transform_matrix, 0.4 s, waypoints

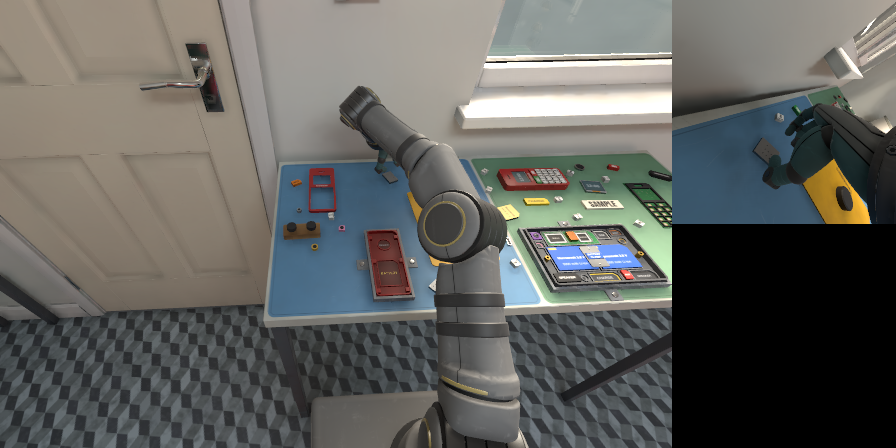R 635 -15 827, 0 0 -100, 38 -93 0, 22, tips 14 15 91, 14 63 91, 5 37 62. Base. Head -3 48. Camera 19 155 1326, 67 -4 -74, -5 -100 0
matrix: 0.926 0.377 -0.003 0.635 0.377 -0.926 -0.003 -0.015 -0.004 0.002 -1.000 0.827; gripper: 0.022; thumb: 0.014 0.015 0.091; index: 0.014 0.063 0.091; middle: 0.005 0.037 0.062
base: 0.000 0.000 0.000
head: -0.053 0.839

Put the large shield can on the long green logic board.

matrix: 0.931 0.365 0.001 0.636 0.365 -0.931 -0.001 -0.015 0.001 0.001 -1.000 0.824; thumb: 0.014 0.016 0.091; index: 0.013 0.063 0.091; middle: 0.005 0.037 0.061
base: 0.000 0.001 0.000
head: -0.056 0.839
